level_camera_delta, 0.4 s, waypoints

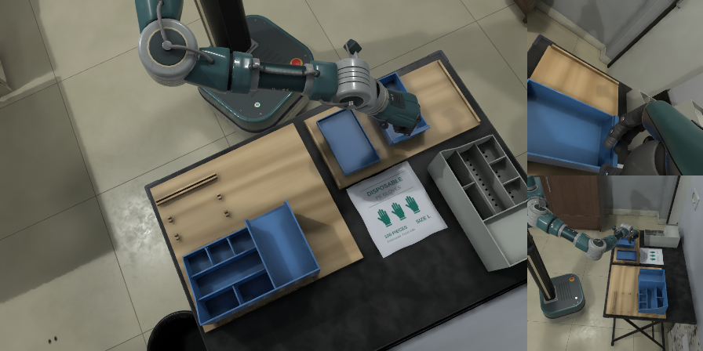R 191 923 393, 2 99 -10, 100 -2 8, 17, tips 15 31 124, 24 62 125, 6 63 126, -10 41 66, -21 39 59. Base. Camera 1004, -10 95 29, 99 10 0

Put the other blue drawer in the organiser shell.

R582495537513463526500t500500500m500501500r500500500l500500500
